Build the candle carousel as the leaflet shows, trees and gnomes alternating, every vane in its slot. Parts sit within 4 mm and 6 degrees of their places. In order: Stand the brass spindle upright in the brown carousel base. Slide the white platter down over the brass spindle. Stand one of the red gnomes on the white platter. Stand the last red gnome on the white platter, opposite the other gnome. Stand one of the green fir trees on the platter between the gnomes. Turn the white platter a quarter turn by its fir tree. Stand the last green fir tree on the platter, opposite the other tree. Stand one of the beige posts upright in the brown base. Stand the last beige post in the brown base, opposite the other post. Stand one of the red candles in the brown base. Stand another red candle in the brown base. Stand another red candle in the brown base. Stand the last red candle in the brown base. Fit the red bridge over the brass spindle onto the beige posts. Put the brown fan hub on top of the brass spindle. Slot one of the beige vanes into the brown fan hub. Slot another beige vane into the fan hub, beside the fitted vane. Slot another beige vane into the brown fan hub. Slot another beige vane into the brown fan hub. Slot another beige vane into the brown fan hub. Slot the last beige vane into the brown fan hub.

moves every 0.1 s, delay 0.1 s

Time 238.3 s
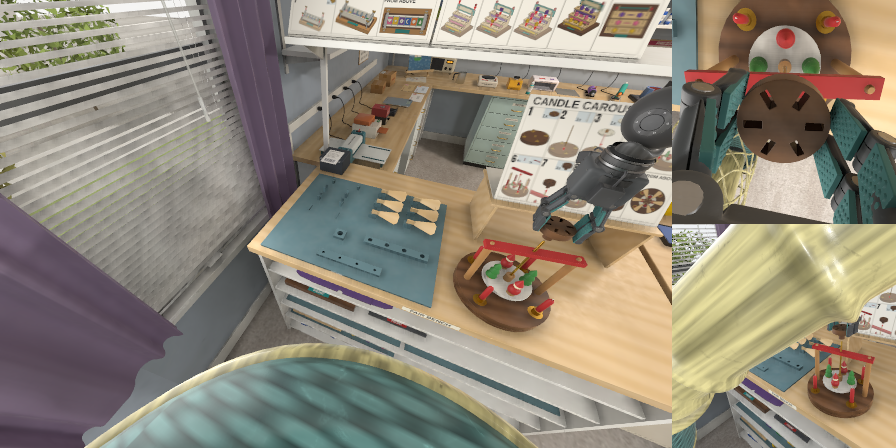C546 R622592338500600502586501450062e660504228

hold
R500500500
R500502500501499501500
R500503501
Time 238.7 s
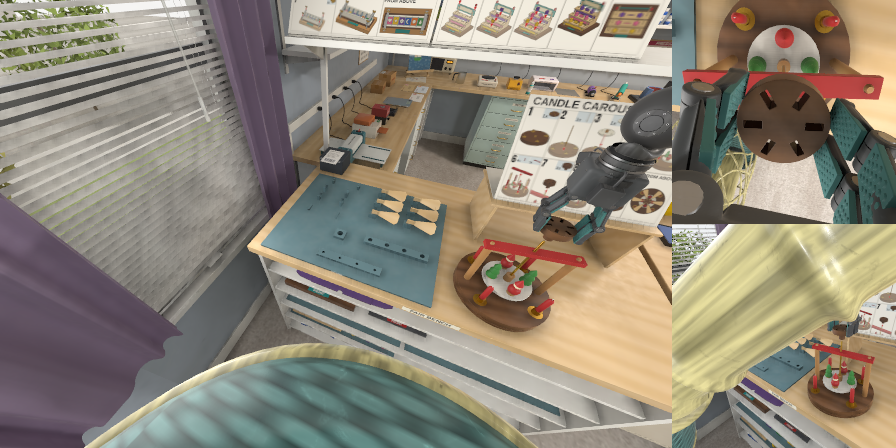C546 R622592338500600502586500450062e661504228

R500504501
R500505500
R499505500
R500504500
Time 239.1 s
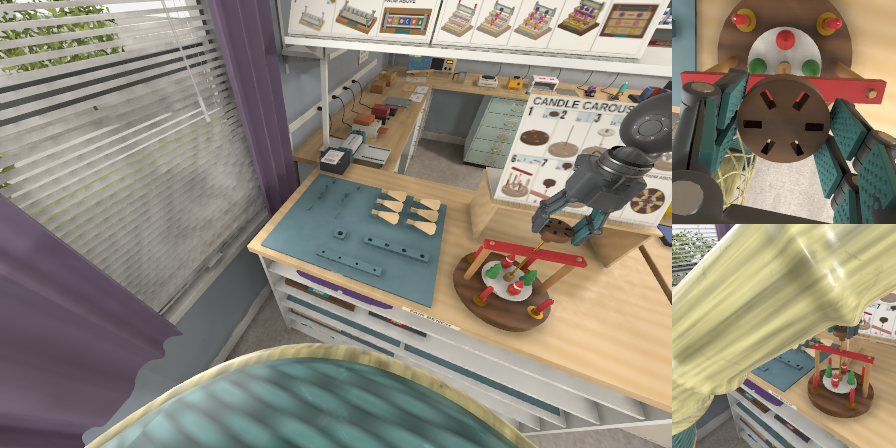C546 R622594338499600502587502450062e661505228

R500505500
R499505500
R499505500
R499504500
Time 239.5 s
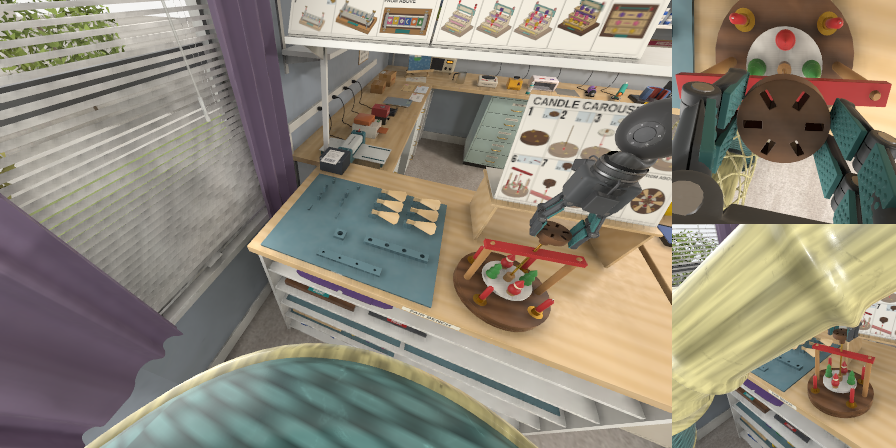C546 R622596338499600502587502450062e661505228

R499504500
R500505500
R500505500e504506500
R499504500e504506500
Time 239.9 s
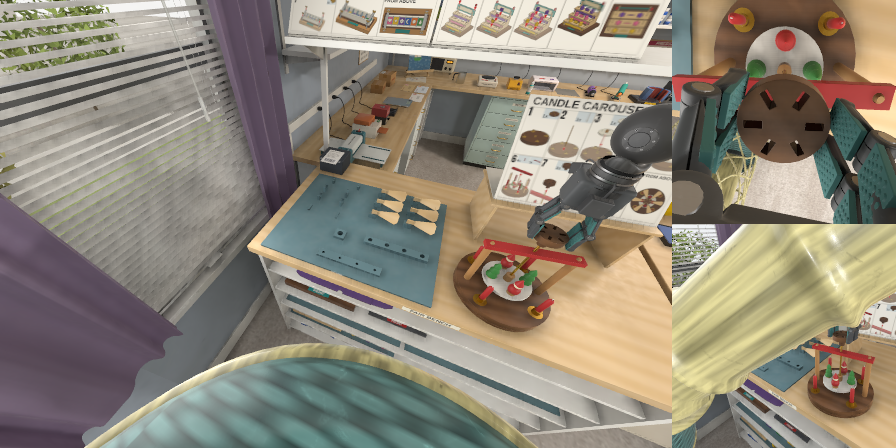C546 R622598338499600502587502450062e662506229

R499504500e501502501
R499504500e500500501
Re500500500
hold
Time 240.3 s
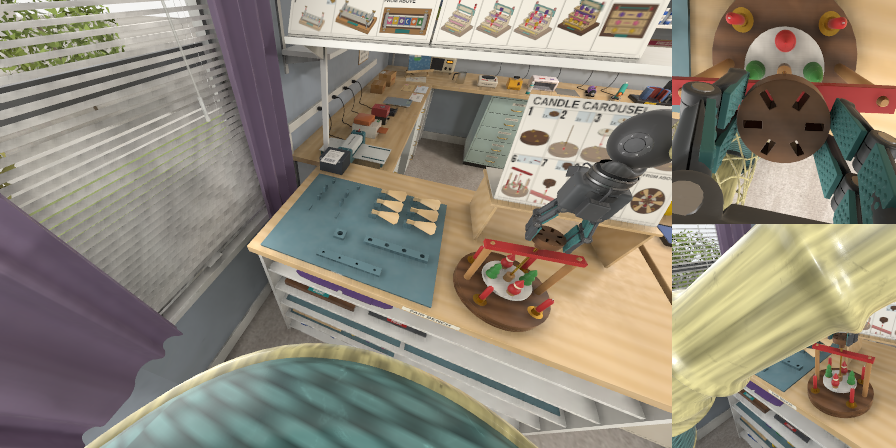C546 R622600338499600502587502450062e662507229

hold
hold
R499500500500500500523
hold
hold
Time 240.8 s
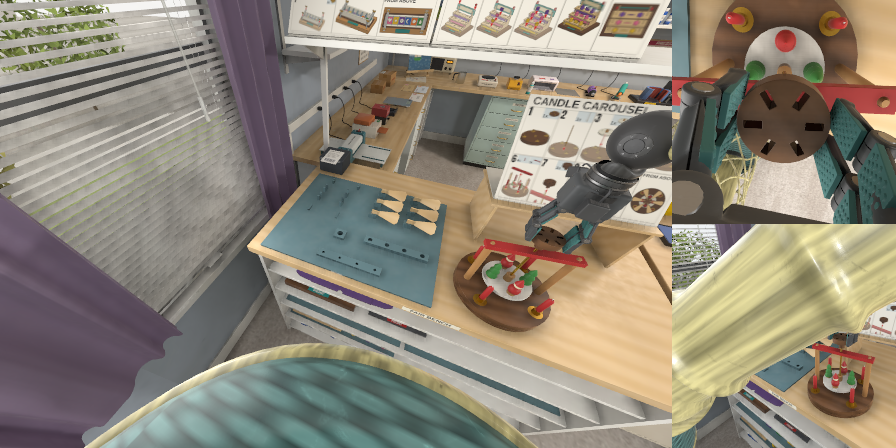C546 R622600338499600502587502450062e662507229

hold
hold
hold
R500493500
